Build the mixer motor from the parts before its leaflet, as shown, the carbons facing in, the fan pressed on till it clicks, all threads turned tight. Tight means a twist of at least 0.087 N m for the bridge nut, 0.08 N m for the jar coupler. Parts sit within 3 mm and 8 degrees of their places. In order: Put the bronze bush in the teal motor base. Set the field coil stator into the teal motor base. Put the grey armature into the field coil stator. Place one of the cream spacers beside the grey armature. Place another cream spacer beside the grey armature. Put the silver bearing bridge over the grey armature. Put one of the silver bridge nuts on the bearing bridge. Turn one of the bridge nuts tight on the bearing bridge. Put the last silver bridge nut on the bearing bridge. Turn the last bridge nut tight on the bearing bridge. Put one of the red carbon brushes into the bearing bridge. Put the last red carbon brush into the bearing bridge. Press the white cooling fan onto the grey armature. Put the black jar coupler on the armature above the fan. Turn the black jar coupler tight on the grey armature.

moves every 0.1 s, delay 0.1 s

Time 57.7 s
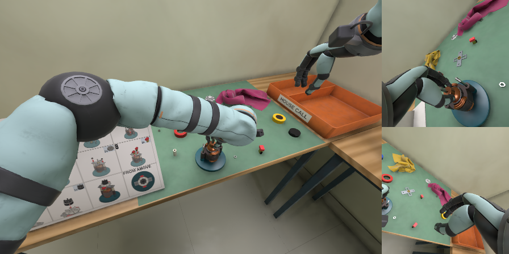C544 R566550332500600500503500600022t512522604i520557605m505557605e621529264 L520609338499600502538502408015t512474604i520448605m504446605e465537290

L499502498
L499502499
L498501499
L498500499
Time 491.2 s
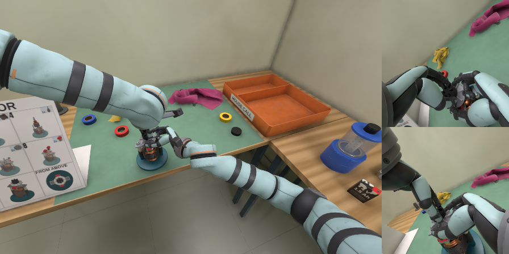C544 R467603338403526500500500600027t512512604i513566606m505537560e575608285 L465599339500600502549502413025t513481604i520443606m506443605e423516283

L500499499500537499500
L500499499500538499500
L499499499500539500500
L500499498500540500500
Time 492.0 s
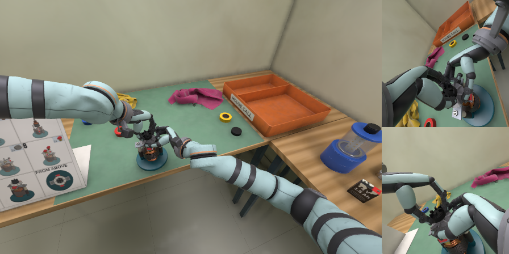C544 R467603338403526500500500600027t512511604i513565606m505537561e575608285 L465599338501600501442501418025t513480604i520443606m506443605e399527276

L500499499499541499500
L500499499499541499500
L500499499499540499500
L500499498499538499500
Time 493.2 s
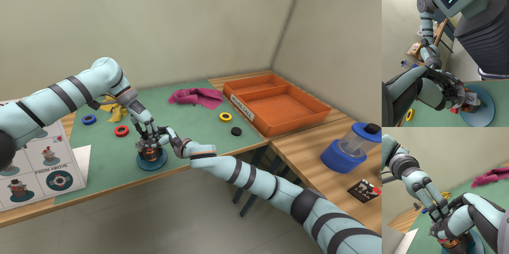C544 R467604338403526500500500600027t512511604i513565606m505537561e575608285 L465599338502600499411502545025t513480604i520443606m506443605e411560288

Lt500495499i500503499m500503499
Lt500499500i500501500m500501500
Lt500501500i500499500m500499500
Lt500501500i500498500m500498500
L500499499500501500500t500502500i500497500m500497500
Lt500503500i500497500m500497500
L500498499500500500500t500506500i500492500m500493500
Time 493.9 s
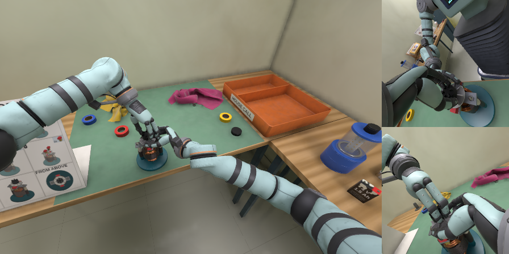C544 R467604338403526500500500600027t512511604i513565606m505537561e575608285 L465599338501600498411502546030t513483604i520441606m506440606e411559288

Lt500505500
Lt500502500
Li500499499
L501499498500493501500
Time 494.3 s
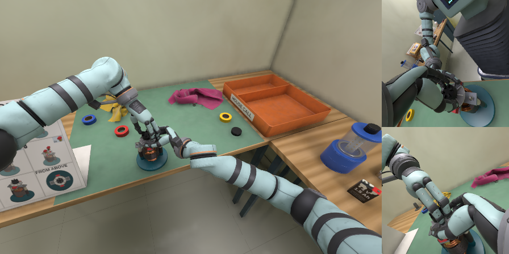C544 R467604338403526500500500600027t512511604i513565606m505537561e575608285 L465599338501600498411502546041t513487604i520434606m506434606e411559288

L501498498501479501500m499500500
L500498499502468501500
L499498499501462501500
L499498499501459500500
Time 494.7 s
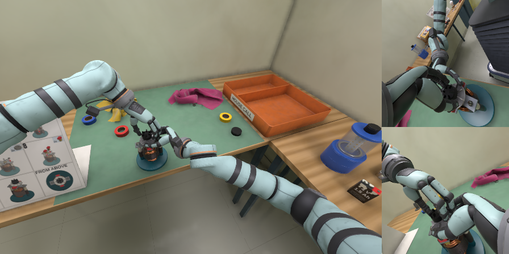C544 R467604338403526500500500600027t512511604i513565606m505537561e575608285 L465599338499600500400499503040t513487604i520434605m505434606e401559283

L500499499501456500500
L500499499500453500500
L500498500500451499500
L500498500501450499500
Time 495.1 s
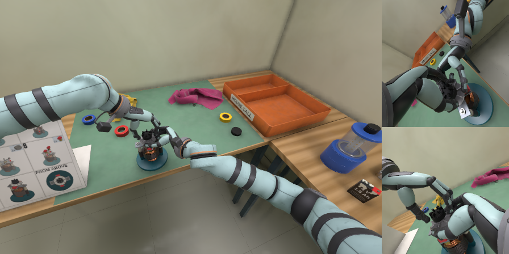C544 R467604338403526500500500600027t512511604i513566606m505537561e575608285 L465599338499600499416499445040t513487604i520434605m505434606e394554277

L500498499501449500500
L500498500501449500500
L500498500501449500500m500499500
L500498500500450500500
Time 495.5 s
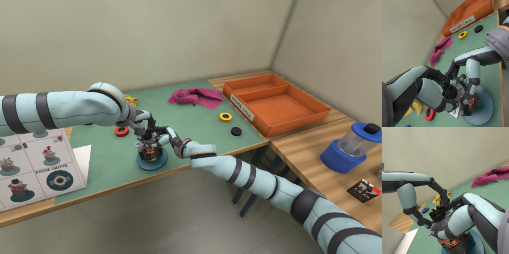C544 R467604338403526500500500600028t512511604i513567606m505537561e575608286 L465599339501600500488500401040t513487604i520435605m505434605e397543279

L500498500500451501500
L501499499500453501500i499499501e542479519
L501499499500456501500
L500497499500460501500
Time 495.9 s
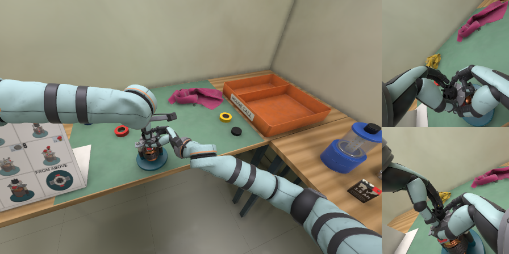C544 R467603338403526500500500600028t512511604i513566606m505537561e575608285 L465599339501600500556499417040t513487604i520434606m505434605e413535287

L500497498500463501500
L500498498500471501500
L501498498499486501500
hold
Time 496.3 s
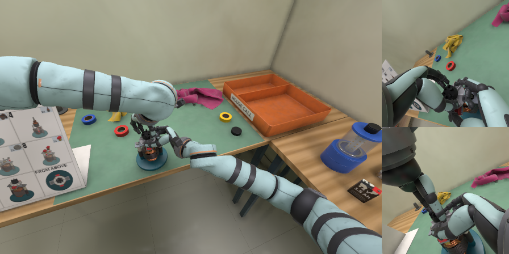C544 R467603338403526500500500600028t512511604i513566606m505537561e575608285 L465599339500600501584500446040t513487604i519434606m505434605e423530289

hold
L499498499500500500500t500498500i501503499m500502500
Lt500495500i501506499m500505500
L500499499m500505500
Lt500496500i500504500m500505500
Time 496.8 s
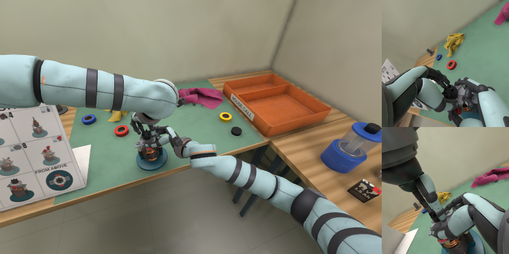C544 R467603338403526500500500600028t512511604i513566606m505537561e575608285 L465599339500600500584500447036t513485604i520437605m505436605e425529289

Lt500496500i500504500m500505500
Lt500501500m500505500
Li500504500m500505500
Li500504500m500501500
